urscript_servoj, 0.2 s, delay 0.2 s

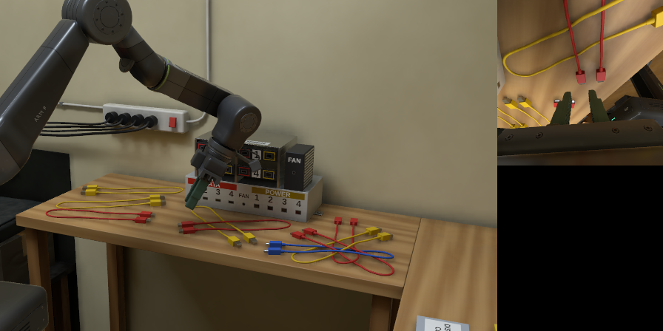R joints 37 51 63 16 90 -150, 471 -314 61, -16 46 -88, -94 -33 0, 27. Torso joints 360. Camera -706 -683 494, 94 19 -27, 20 -98 2
servoj([0.6478, 0.8971, 1.0996, 0.2726, 1.5738, -2.6140])
rq_move(193)
set_torso([0.360])

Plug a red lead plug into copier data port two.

servoj([0.6327, 0.9169, 1.1088, 0.2474, 1.5529, -2.6618])
